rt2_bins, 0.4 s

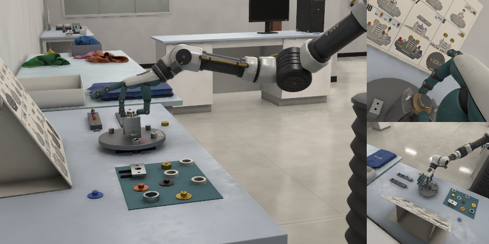R 589 -557 97, 33 1 -94, 94 -13 33, 74, tips 16 16 107, 22 57 126, 4 153 102, -18 145 98, -38 123 85. Base. Camera 746 770 407, -23 -94 -25, -97 24 -2

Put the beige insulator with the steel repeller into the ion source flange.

0 128 128 115 128 128 128 98 128 128 128 128 128 128 128 128 128 128 128 128 128 128 128 128 128 128
